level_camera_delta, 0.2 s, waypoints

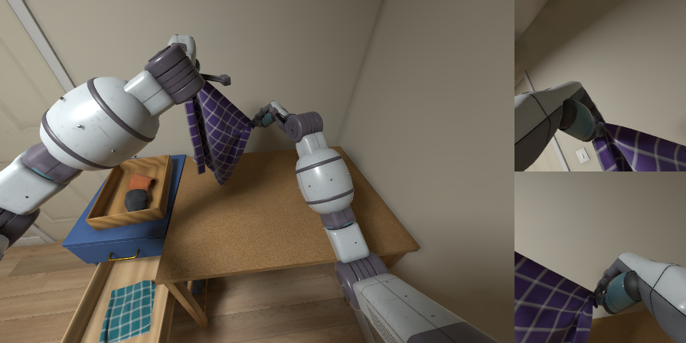R -2 364 709, -68 62 38, 21 -33 92, 0, tips 21 57 150, 30 69 154, 6 69 153. L -204 165 644, -21 65 73, 17 76 -63, 0, tips 17 -49 154, 26 -62 154, 6 -63 155. Base. Head -7 41. Camera 1506, 0 66 75, 100 0 0

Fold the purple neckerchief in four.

R485511493493503511500t503515494i499487495m501493497 L506490505503503500500t507470488i502518492m501510495 B500500500
